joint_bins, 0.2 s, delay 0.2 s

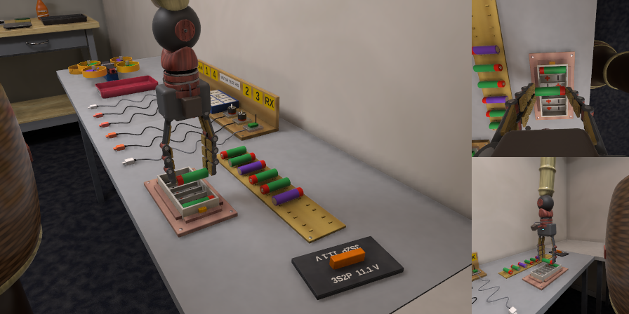R joints 15 32 42 98 -3 8 90, 462 -120 86, 0 -1 -100, -98 21 0, 69. Torso joints 404. Camera 96 -689 463, 58 67 -47, 75 -66 -3

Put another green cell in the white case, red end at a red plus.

128 128 128 128 128 127 128 122 128
